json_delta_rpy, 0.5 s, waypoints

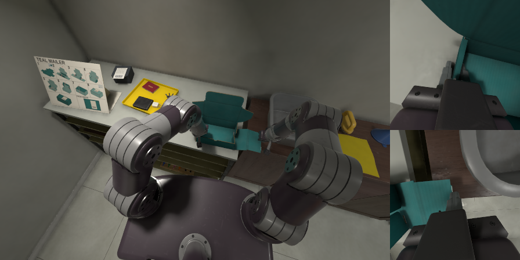R 470 -312 884, 32 -5 -95, -4 -100 4, 0. L 502 58 879, 56 5 -83, -1 -100 -6, 19. Base. Head 9 59. Camera 7 6 1671, 51 8 -86, 15 -99 0

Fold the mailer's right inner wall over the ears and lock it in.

{"right": {"position": {"x": 1.2, "y": 25.5, "z": 25.0}, "rotation": {"roll": 23.7, "pitch": -10.1, "yaw": 8.7}}, "left": {"position": {"x": -0.3, "y": 2.0, "z": -8.0}, "rotation": {"roll": 0.0, "pitch": -1.5, "yaw": -0.5}, "grip": 0.15}, "base": {"forward": 0.2, "left": -0.1, "turn_left": 0.0}}
